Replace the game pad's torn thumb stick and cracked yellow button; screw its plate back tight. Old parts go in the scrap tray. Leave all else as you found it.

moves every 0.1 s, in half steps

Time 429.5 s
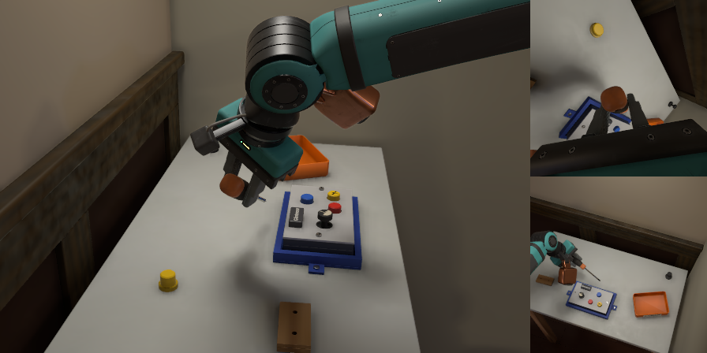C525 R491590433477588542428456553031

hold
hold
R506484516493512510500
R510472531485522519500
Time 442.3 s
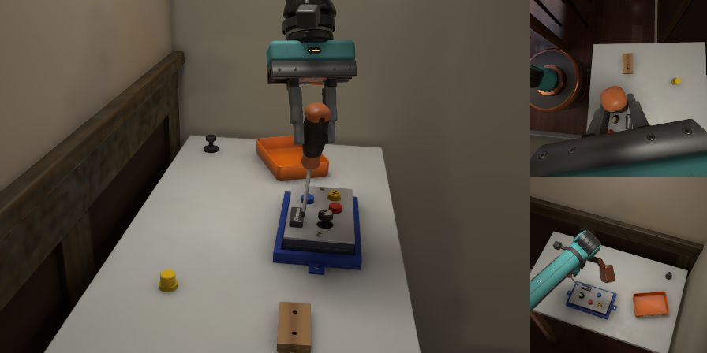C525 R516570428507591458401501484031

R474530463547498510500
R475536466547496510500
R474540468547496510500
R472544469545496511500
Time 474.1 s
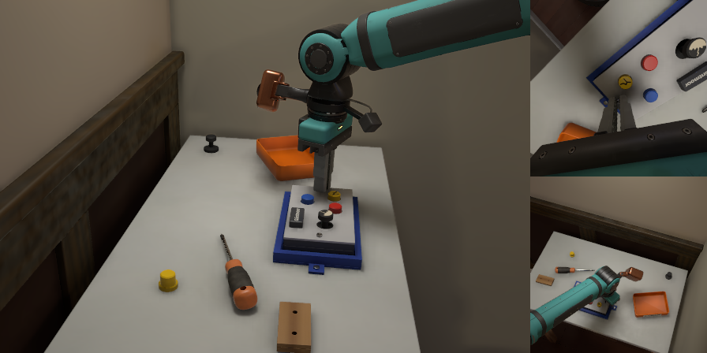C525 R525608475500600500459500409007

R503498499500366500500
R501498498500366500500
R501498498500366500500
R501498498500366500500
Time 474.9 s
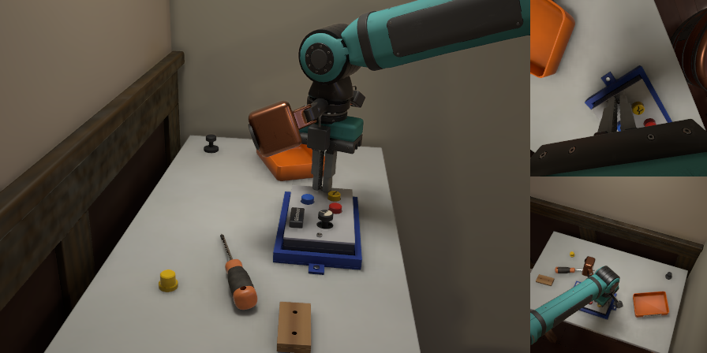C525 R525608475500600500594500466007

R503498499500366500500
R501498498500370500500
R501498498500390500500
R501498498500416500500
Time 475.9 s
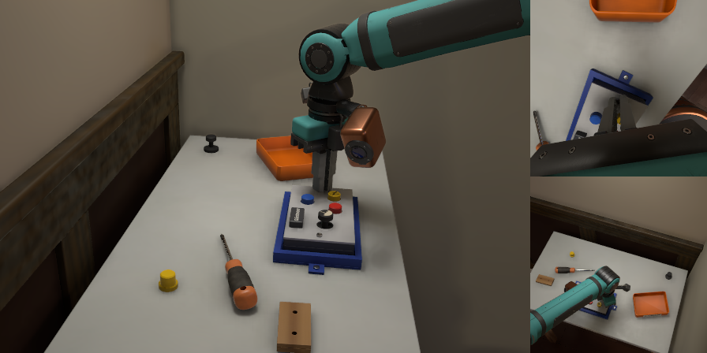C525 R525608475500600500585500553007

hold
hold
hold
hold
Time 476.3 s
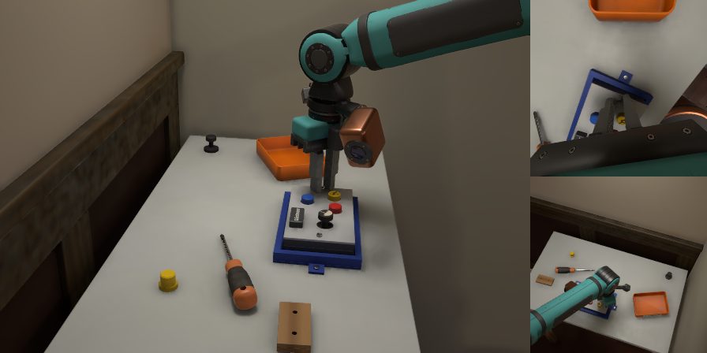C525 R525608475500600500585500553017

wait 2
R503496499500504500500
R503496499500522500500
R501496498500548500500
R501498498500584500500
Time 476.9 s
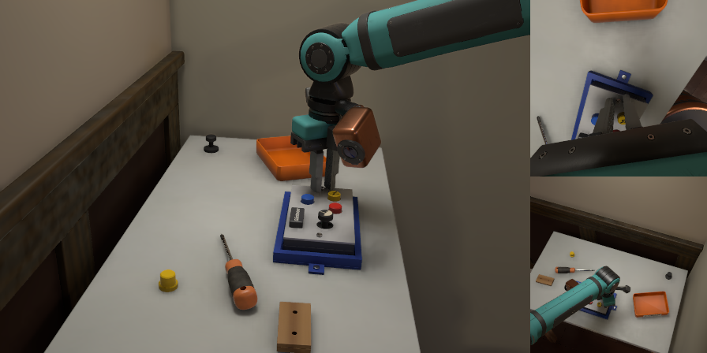C525 R525608475500600500591500542017

R501498498500612500500
R501498498500628500500
R501498498502634501500
R501498498502634501500
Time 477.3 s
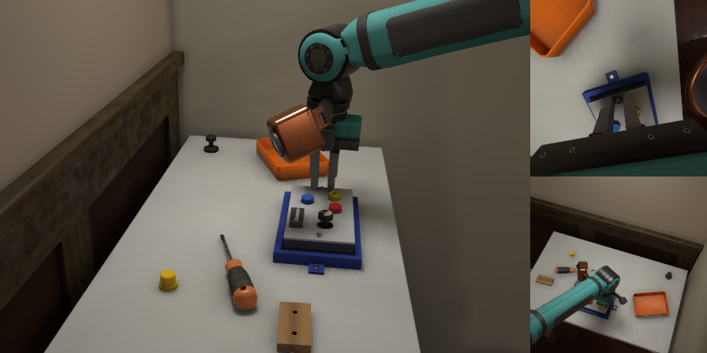C525 R525608475501600500596499472017

R501498498502634501500
R501496498500634500500
R501498498500634500500
R501498498502634501500
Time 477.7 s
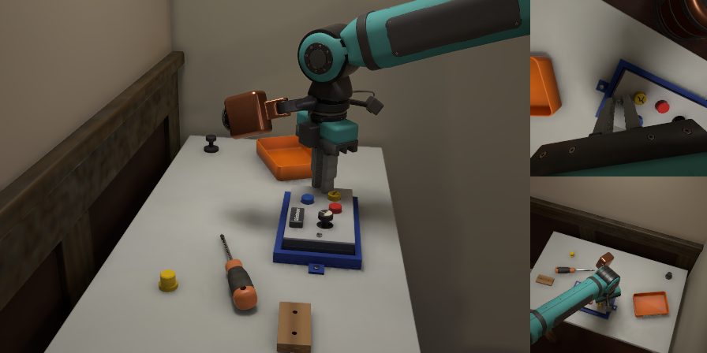C525 R525608475501600499544499410017

R501498498502634501500
R501496498502634501500
R501496498502634501500
R501498498502634501500
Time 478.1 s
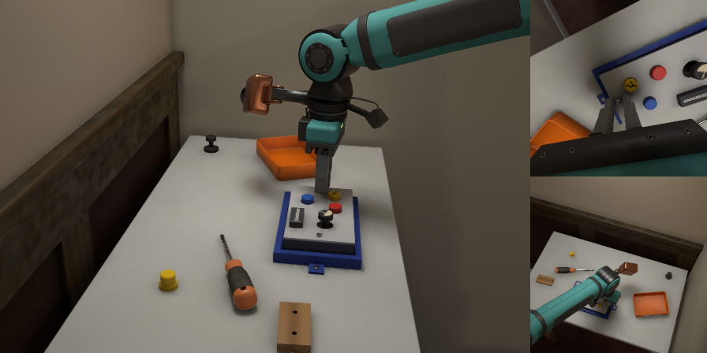C525 R525608475500600499464499407017

R501498498501634498500
R501498498500634500500
R501498498501634498500
R503496499501634498500
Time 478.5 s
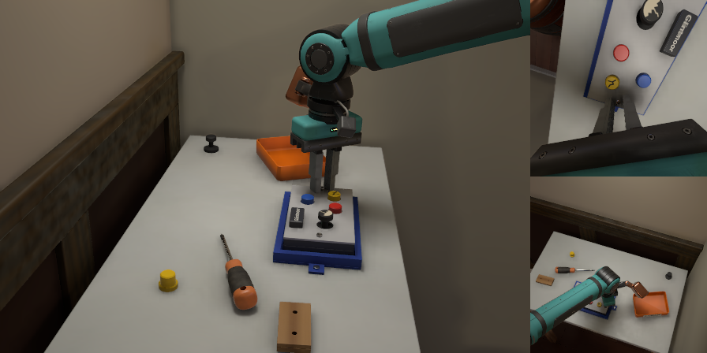C525 R525608475500600499407499463017

R503496499501634498500
R500498500500634500500
R501498498500632500500
R501498498500632500500
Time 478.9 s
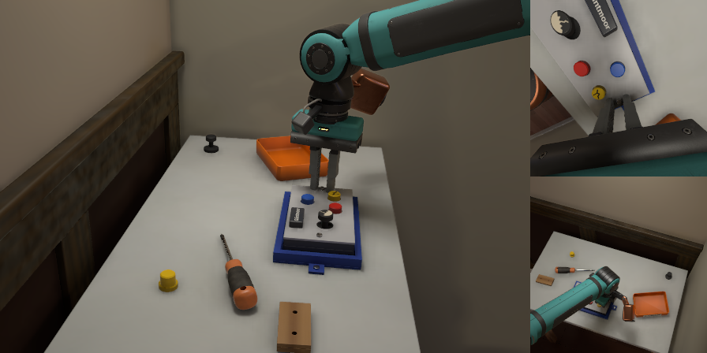C525 R525608475499600500410499543017

R501498498500634500500
R501498498500634500500
R501498498498630499500
R501496498498610499500
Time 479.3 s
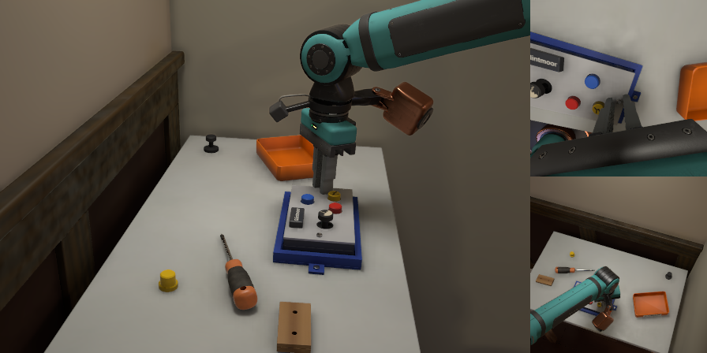C525 R525608475499600501470499595017

R501496498498586499500
R501498498500550500500
hold
hold
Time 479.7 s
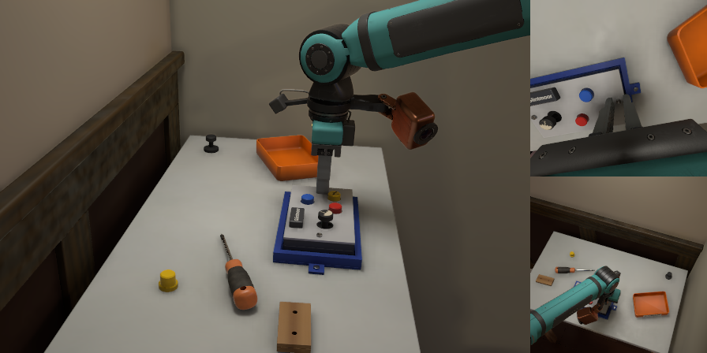C525 R525608475500600500509500600017

hold
R501496498500500500483
hold
hold
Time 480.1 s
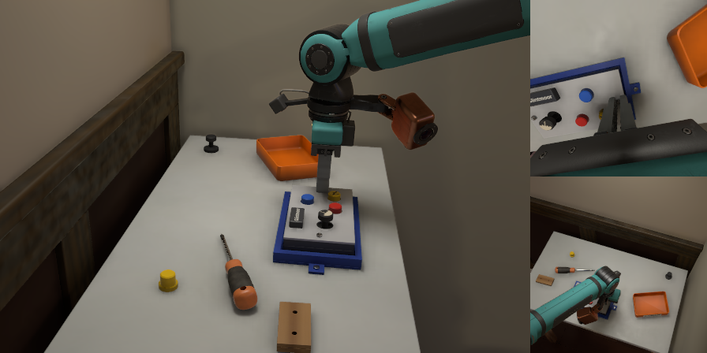C525 R525609475500600500509500600007

hold
R501496498500496500500
R501496498500476500500
R501496498500450500500
R501496498500416500500
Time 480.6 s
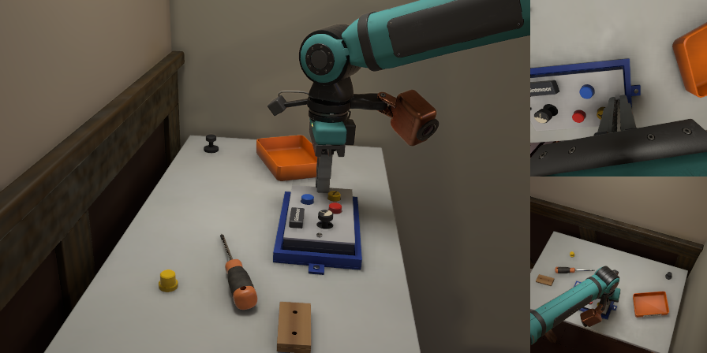C525 R525608475500600500491500600007

R501496498500390500500
R501496498500372500500
R501496498500368500500
R501496498500366500500
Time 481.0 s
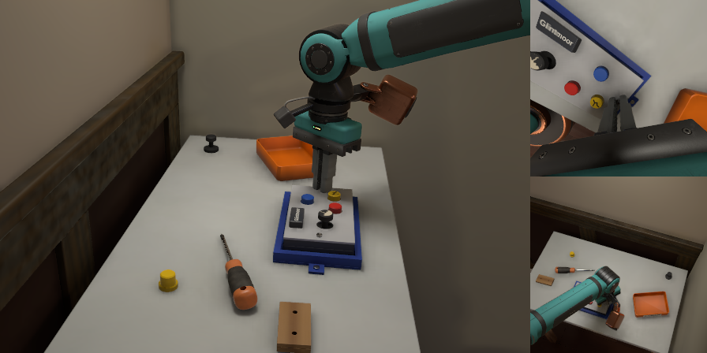C525 R525608476500600500424500565007

R501496498500366500500
R501496498500366500500
R501496498500366500500
R502496497500366500500
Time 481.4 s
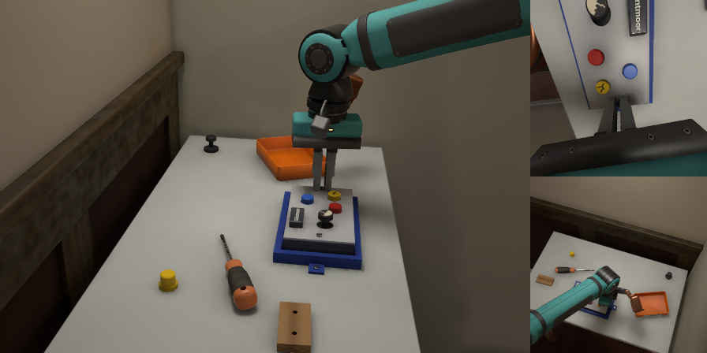C525 R525608476500600500401500489007

R502496497500366500500
R502496497500366500500
R504496498500366500500
R504498498500366500500
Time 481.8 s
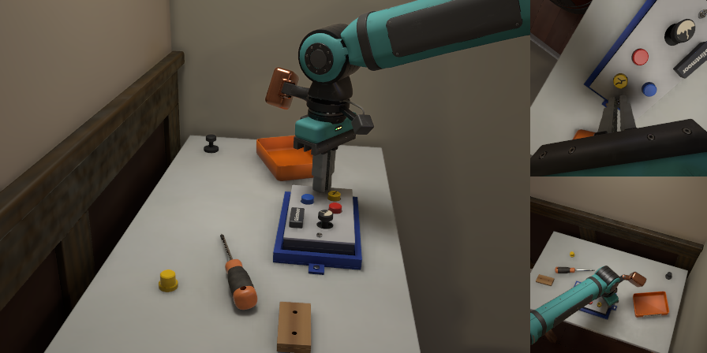C525 R525608475500600500441500419007

R504498498500366500500
R503498499500366500500
R503498499500366500500
R503498499500366500500
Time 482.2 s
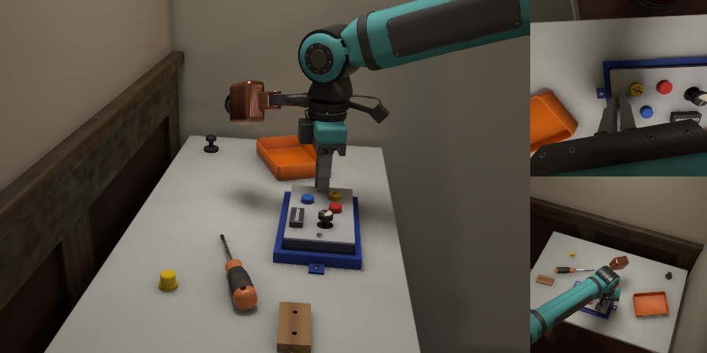C525 R525608475500600500519500402007

R503498499500366500500
R503498499500366500500
R503498499500366500500
R503498499500366500500
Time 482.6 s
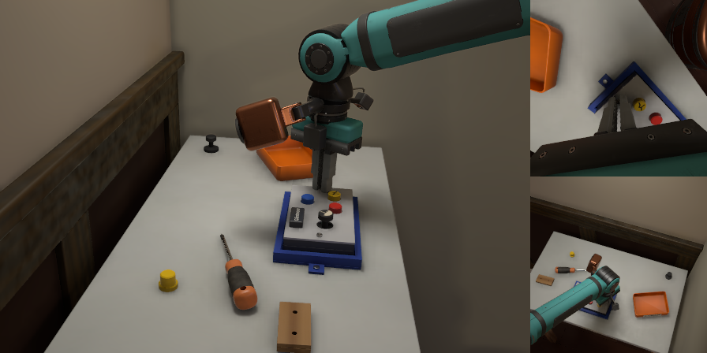C525 R525608475500600500585500448007

R503496499500366500500
R503496499500368500500
R503498499500370500500
R503498499501390498500
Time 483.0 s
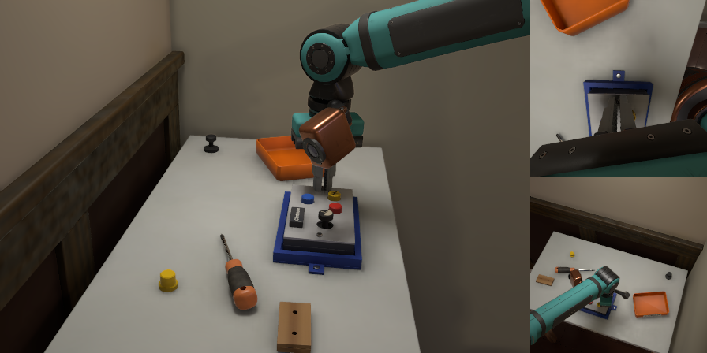C525 R525608475499600500597501526007

R503498499501414498500
R501498498501450498500
hold
hold
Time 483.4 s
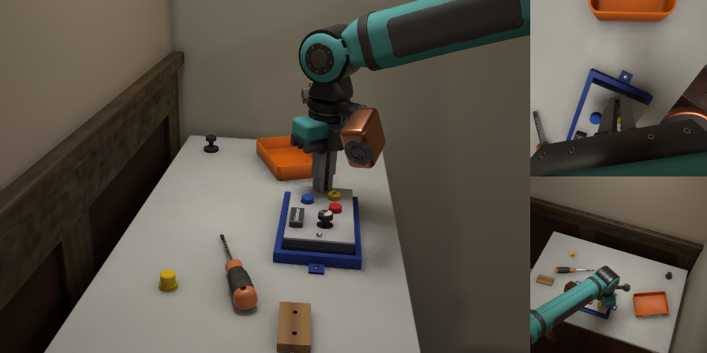C525 R525608475500600500585500553007

hold
R503496499500500500510
hold
hold
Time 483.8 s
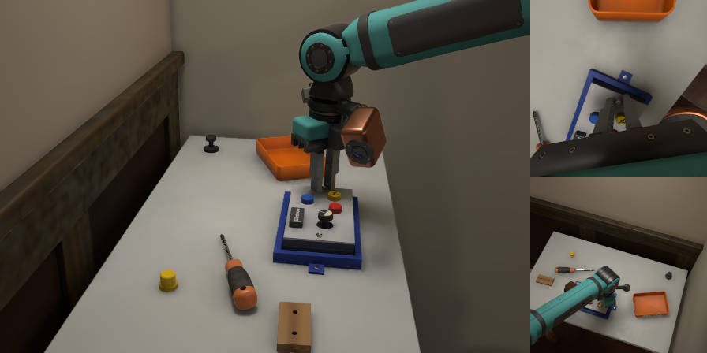C525 R525608475500600500585500553017

hold
R500498500500504500500
R501498498500524500500
R501498498500550500500
R501498498500584500500
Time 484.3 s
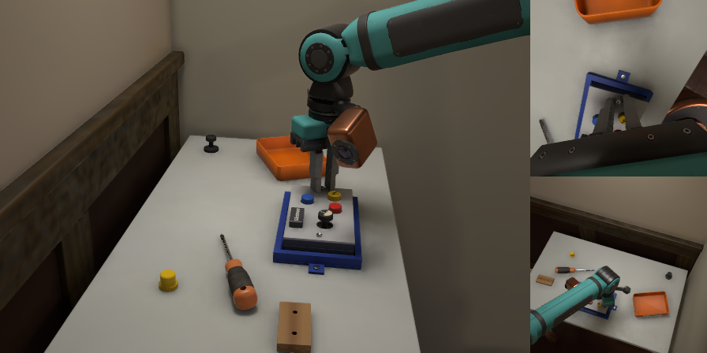C525 R525608475500600500593500537017

R501498498502610501500
R501498498502628501500
R501498498502634501500
R501496498500634500500
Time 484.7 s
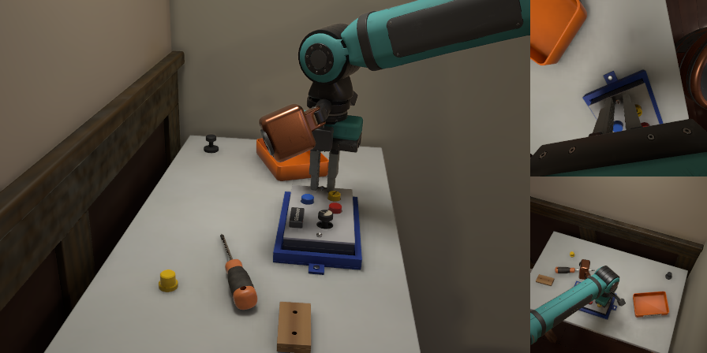C525 R525608475501600500593500462017

R501498498499634502500
R501498498499634502500
R501498498502634501500
R501496498502634501500
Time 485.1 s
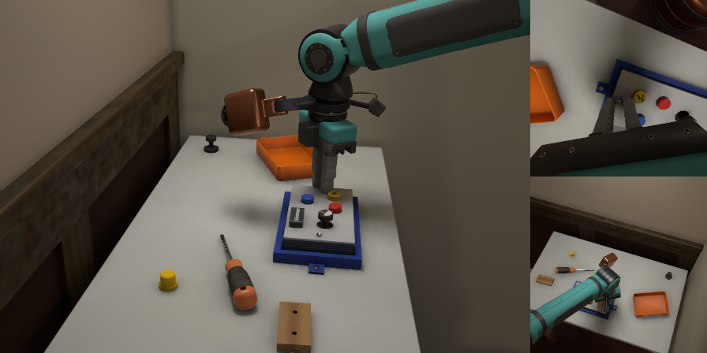C525 R525608475501600499535499406017

R501496498503634499500
R501496498502634501500
R501498498500634500500
R501498498500634500500
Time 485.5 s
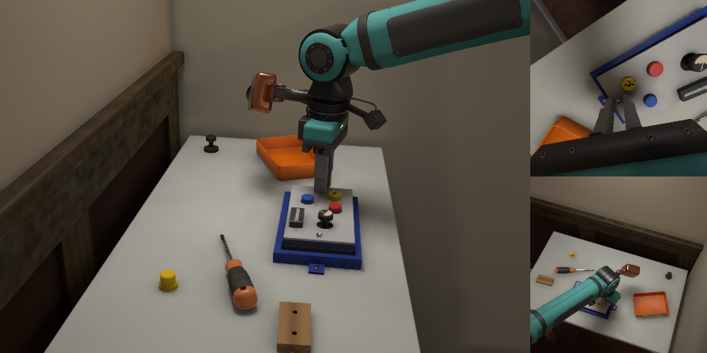C525 R525608475500600499455499411017

R501498498500634500500
R501498498501634498500
R501498498501634498500
R501498498501634498500
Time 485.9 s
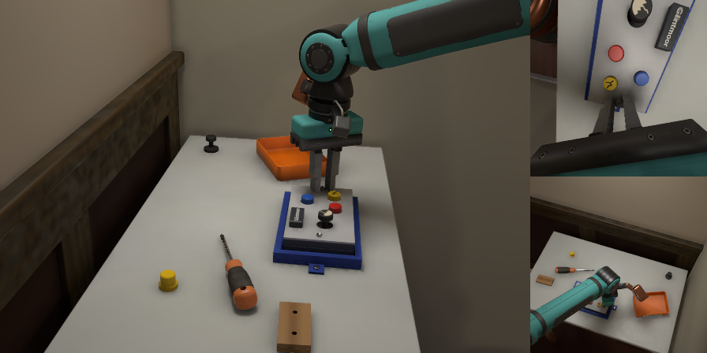C525 R525608475500600499404500473017

R500496500501634498500
R501496498501634498500
R501496498501634498500
R501498498500634500500
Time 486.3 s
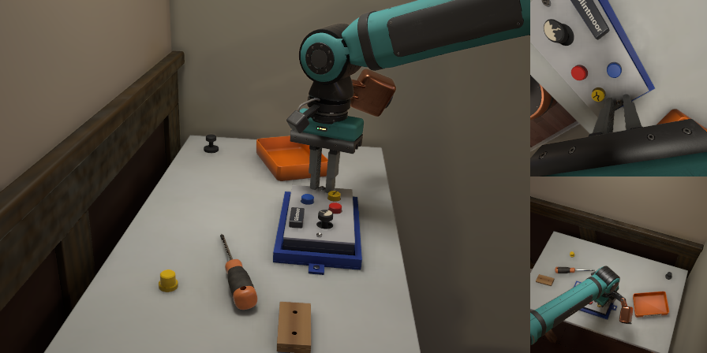C525 R525608475500600500415500552017

R501498498500634500500
R503498499500634500500
R503498499498630499500
R501498498498610499500
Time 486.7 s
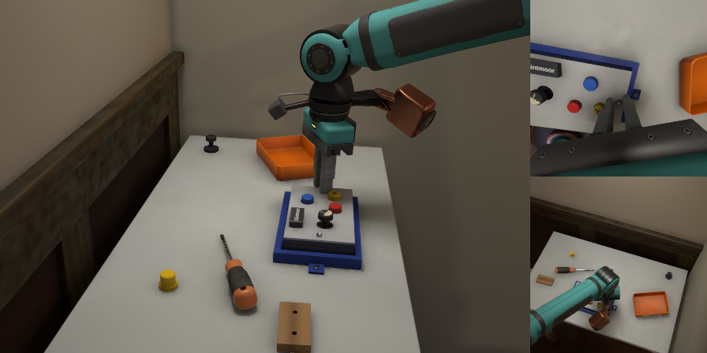C525 R525608475500600500479500598017

R501498498498584499500
R501498498500550500500
hold
hold
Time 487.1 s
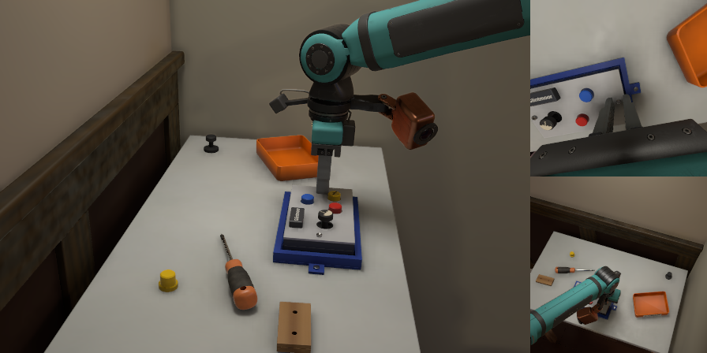C525 R525608475500600500509500600017

hold
R501496498500498500483
hold
R501496498500500500500
hold
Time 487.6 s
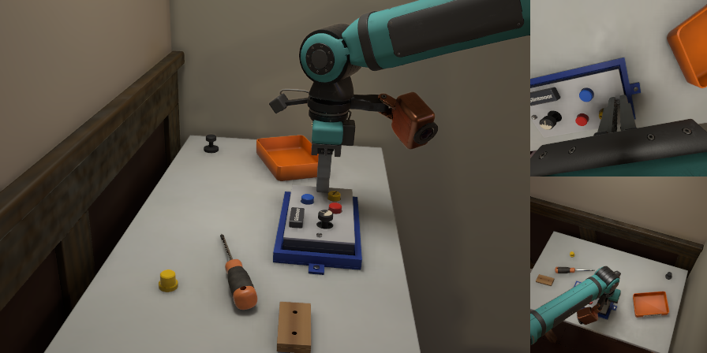C525 R525608475500600500509500600007

R501498498500496500500
R501498498500476500500
R501498498500452500500
R501498498500416500500
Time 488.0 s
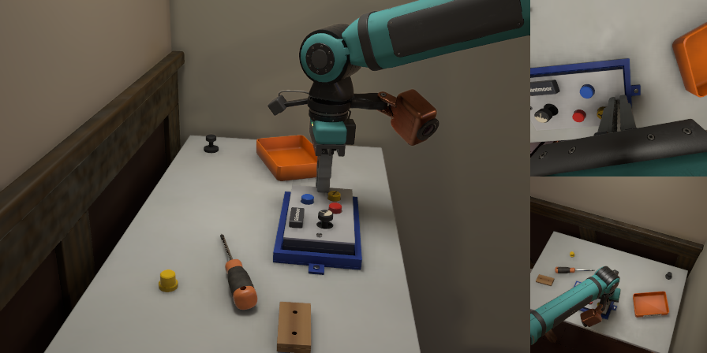C525 R525608475500600500491500600007

R501498498500390500500
R501498498500372500500
R501498498500368500500
R501498498500366500500
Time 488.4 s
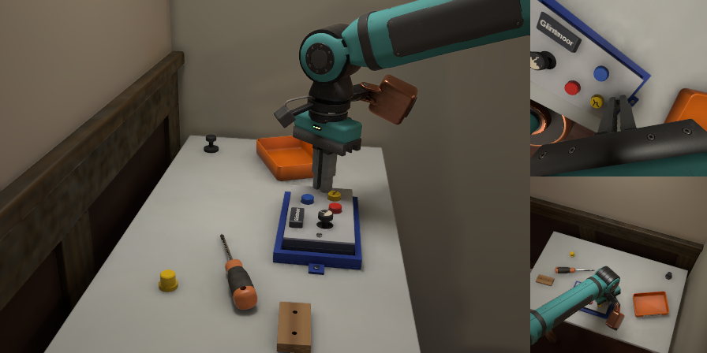C525 R525608476500600500424500565007

R501498498500366500500
R501498498500366500500
R501498498500366500500
R502498497500366500500
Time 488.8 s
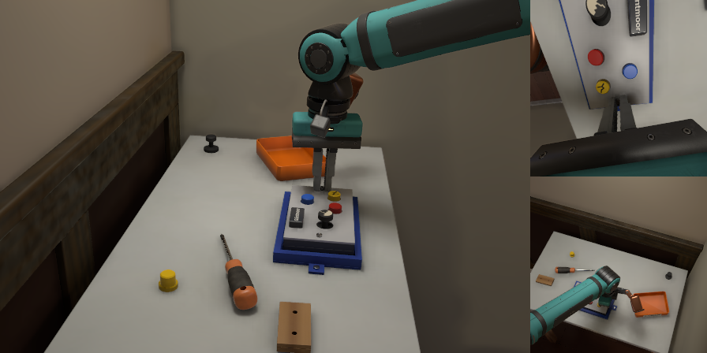C525 R525608476500600500401500489007

R502498497500366500500
R502498497500366500500
R502498497500366500500
R504498498500366500500
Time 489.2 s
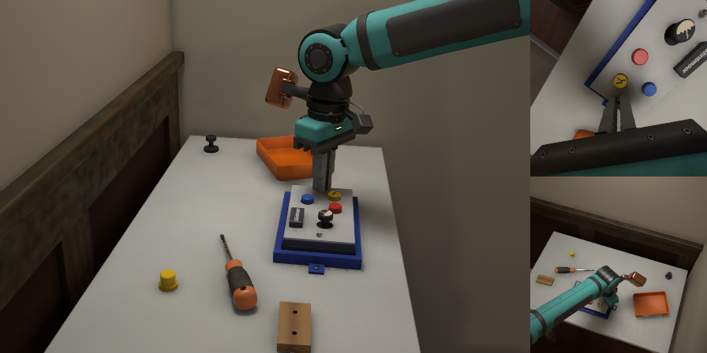C525 R525608476500600500441500419007

R504498498500366500500
R504498498500366500500
R504498498500366500500
R504498498500366500500
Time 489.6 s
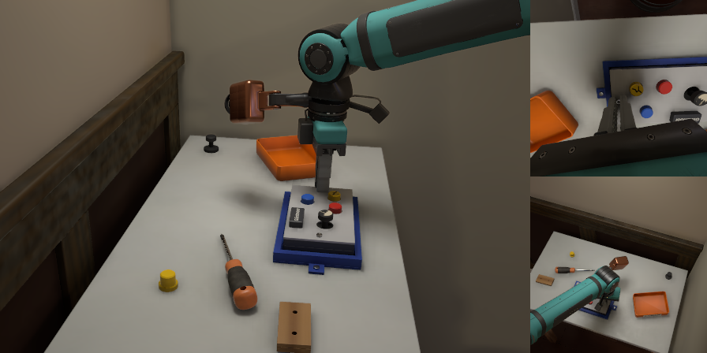C525 R525608475500600500519500402007

R503498499500366500500
R503498499500366500500
R503498499500366500500
R503498499500366500500
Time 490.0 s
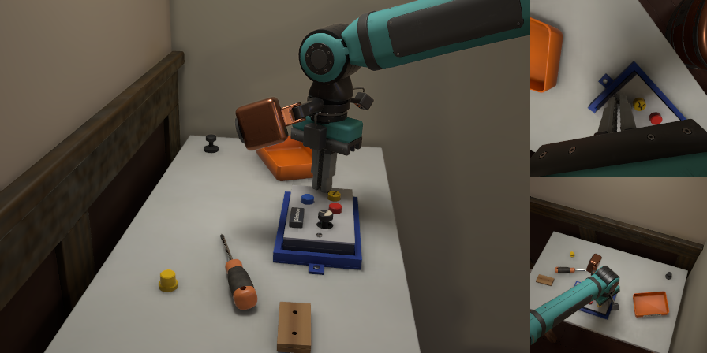C525 R525608475500600500585500447007

R503498499500366500500
R503498499500366500500
R503498499501370498500
R503498499501390498500
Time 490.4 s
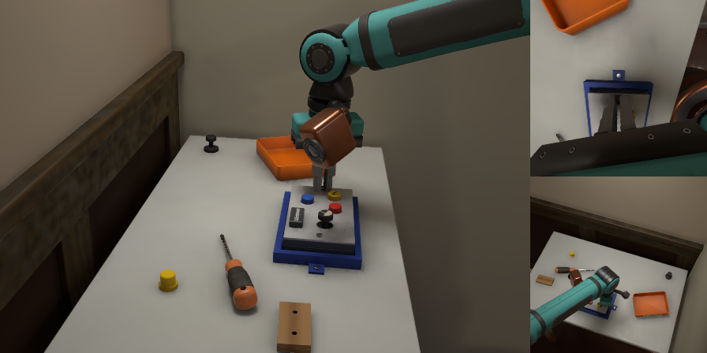C525 R525608475500600500597500526007

R502498501501416498500
R502498501500450500500
hold
hold
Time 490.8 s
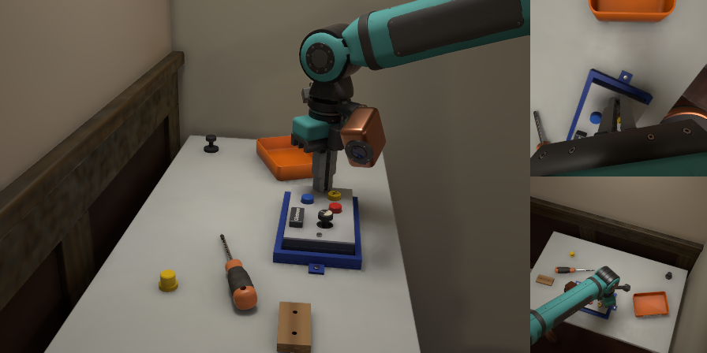C525 R525608475500600500585500553007

R501498498
hold
R501498498500500500510
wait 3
R501496498500504500500
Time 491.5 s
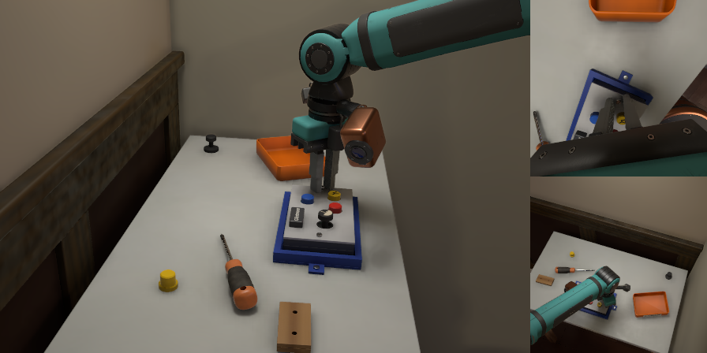C525 R525608475500600500585500553017

R501496498500524500500
R501496498500550500500
R501498498500584500500
R501498498500610500500
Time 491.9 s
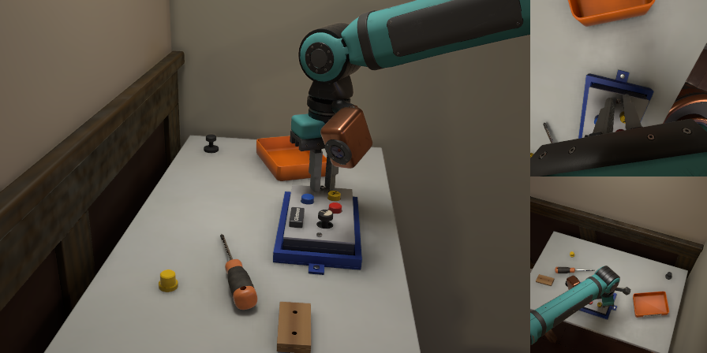C525 R525608475500600500595500530017

R501498498500628500500
R501498498502634501500
R503498499502634501500
R503498499502634501500
